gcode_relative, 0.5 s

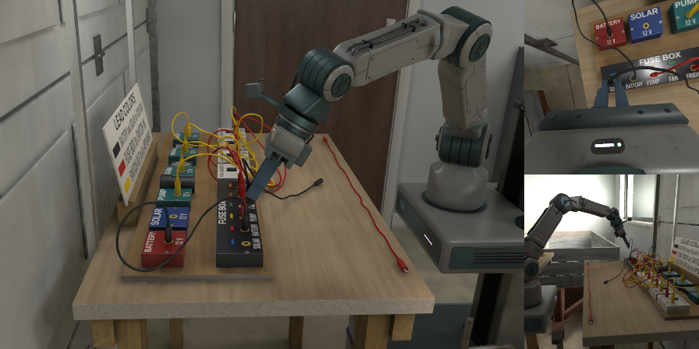R 615 409 920, 48 3 -88, -10 -99 -9, 11. Base. Camera 672 1223 1266, -8 -93 -36, -100 7 3

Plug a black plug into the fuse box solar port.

G91 G1 X2.5 Y0.4 Z-46.2 A-4.5 B-4.4 C4.8 S0.1
